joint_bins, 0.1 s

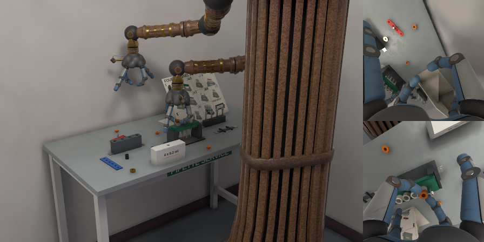R joints -27 41 -64 69 36 -89 39, 408 340 116, 0 0 -100, 71 71 0, 19, tips 0 -19 162, 116 0 177, 0 20 163, -116 0 177. L joints -18 67 93 84 -67 -85 152, 683 517 249, 0 0 -100, 77 64 0, 32, tips 0 25 163, 144 0 159, 0 -26 163, -146 0 158. Torso joints 589. Base. Camera -1631 800 909, 91 -21 -35, -23 -97 -1

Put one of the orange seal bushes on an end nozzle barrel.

129 128 128 129 128 127 128 31 128 126 128 128 128 128 128 130 128 128 128 128 128 128 128 128 128 128 128 41 128 128 128 128 128 128 128 128 128 128 128 128 128 128 128 128
